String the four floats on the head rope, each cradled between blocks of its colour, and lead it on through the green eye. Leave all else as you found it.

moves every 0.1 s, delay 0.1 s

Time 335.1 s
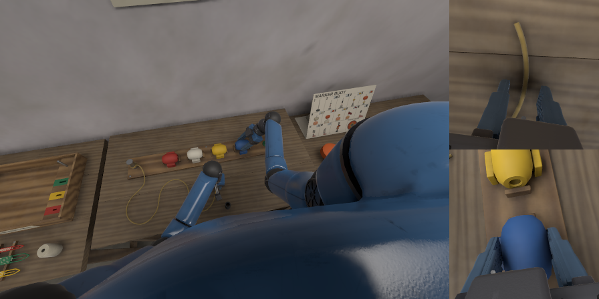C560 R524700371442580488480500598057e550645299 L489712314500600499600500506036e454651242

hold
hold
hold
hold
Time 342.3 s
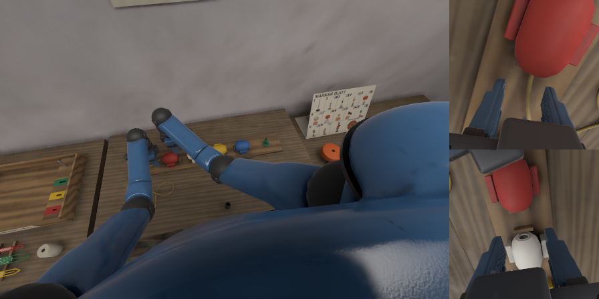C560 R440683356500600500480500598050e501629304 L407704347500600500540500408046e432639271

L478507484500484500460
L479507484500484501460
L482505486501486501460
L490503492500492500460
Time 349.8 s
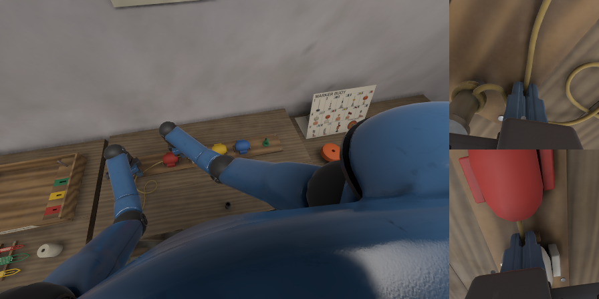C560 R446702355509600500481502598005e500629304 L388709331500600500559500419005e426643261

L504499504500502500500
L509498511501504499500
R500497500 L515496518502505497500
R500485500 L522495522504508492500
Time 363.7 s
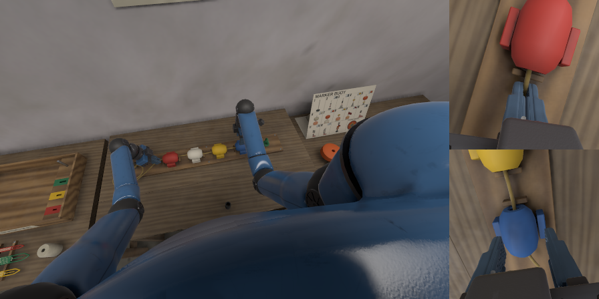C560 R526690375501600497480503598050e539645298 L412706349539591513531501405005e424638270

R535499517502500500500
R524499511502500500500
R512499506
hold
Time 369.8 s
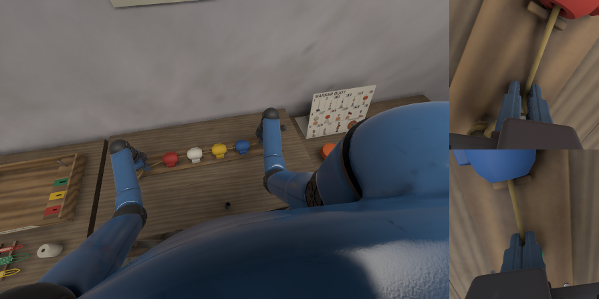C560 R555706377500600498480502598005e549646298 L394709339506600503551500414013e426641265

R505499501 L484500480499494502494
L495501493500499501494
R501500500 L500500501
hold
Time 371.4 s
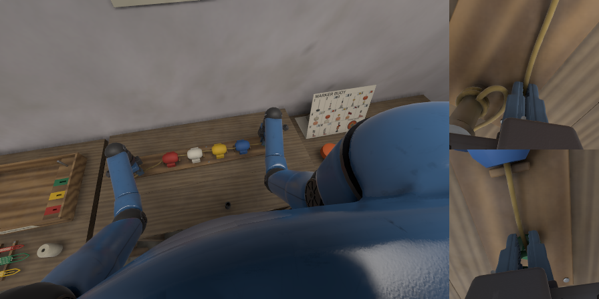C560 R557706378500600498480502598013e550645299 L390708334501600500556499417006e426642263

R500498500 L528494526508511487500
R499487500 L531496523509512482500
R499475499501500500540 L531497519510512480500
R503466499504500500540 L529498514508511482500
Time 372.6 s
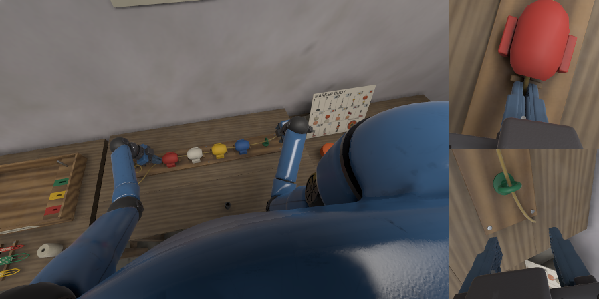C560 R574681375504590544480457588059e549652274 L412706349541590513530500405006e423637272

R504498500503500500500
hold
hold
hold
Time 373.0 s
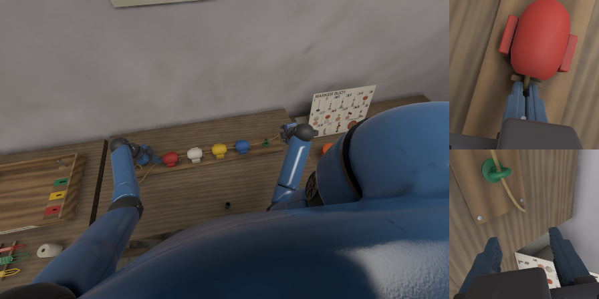C560 R579678374506583556479446582059e548652269 L412706349541590513531499405006e423637271

L500498500500501500540
L500497500500501500540
L500497500500500500540
L500496500500500500540
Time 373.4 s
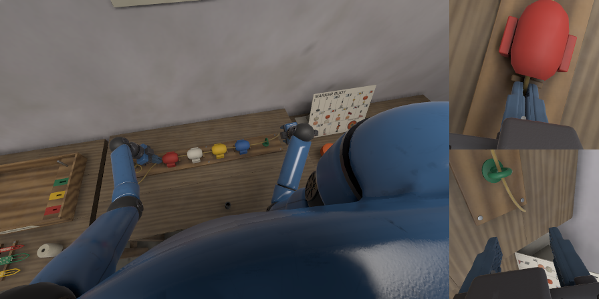C560 R579678374506583556479446582059e548652270 L412706349541590512530499405006e423637272

L499489500500500500540
L499480499501500500526
L499471498503500501500
L499465496507500502500
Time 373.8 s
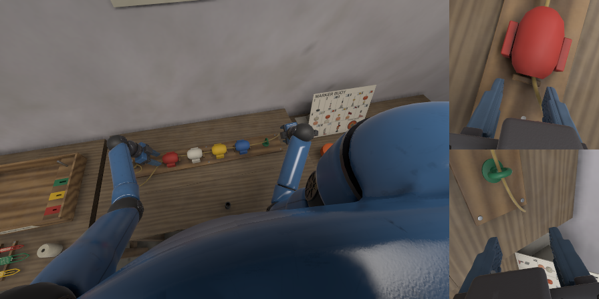C560 R579678374506583556479446582059e549652269 L412700349541590513530500405056e423638270

L502467492515500504500
L505471489522500506500
L506474487526500508500
L506476487526500508500
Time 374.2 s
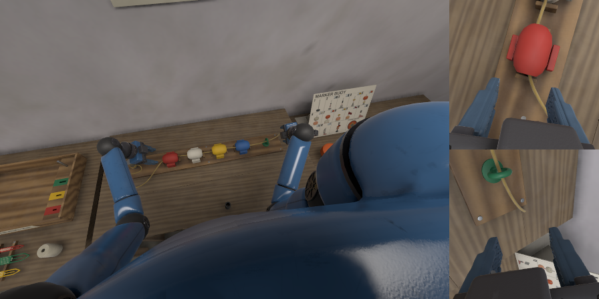C560 R579678374506583556479446582059e549652269 L412688346536589528529517406060e429645257

L505481489523500506500
L503485492518500504500
L501492496510500502500
L501498499503500501500
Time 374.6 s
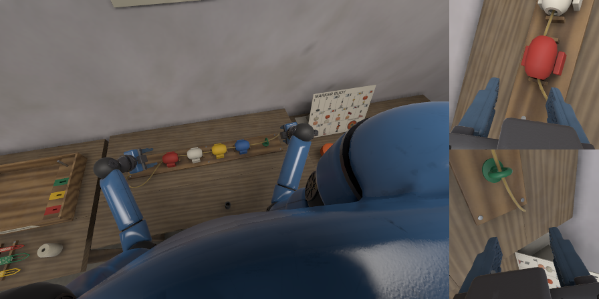C560 R579678374506583556479446582059e548652270 L414677341526575560526555420060e438651239

hold
hold
L500500500
hold
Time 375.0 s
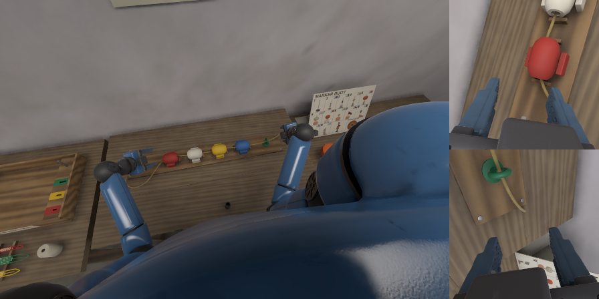C560 R579678374506583556479446582059e549652269 L415677341526574562525557422060e439651237

hold
hold
hold
hold
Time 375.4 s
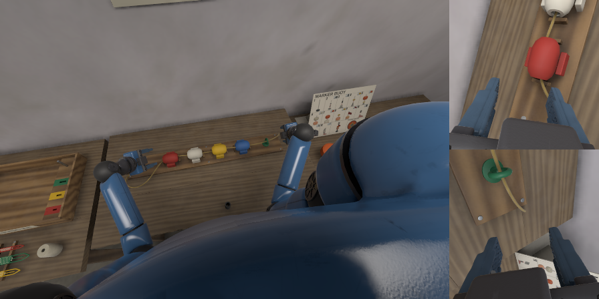C560 R579678374506583556479446582059e548652270 L415677341526574562525557422060e439651237

hold
hold
hold
hold
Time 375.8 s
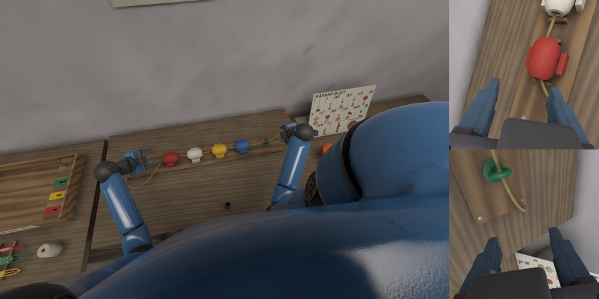C560 R579678374506583556479446582059e548652270 L415677341526574562525557422060e439651237

done
